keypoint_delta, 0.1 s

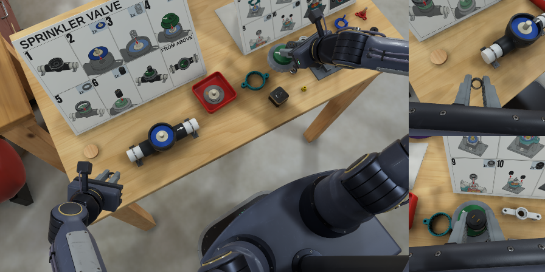R 235 839 547, -40 76 51, 79 0 62, 27. L -234 864 193, 12 79 61, 98 0 -19, 17. Base. Camera 936, 0 94 33, 100 0 0

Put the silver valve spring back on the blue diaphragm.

R500500500521499517478499483 L519467521488499502521499496
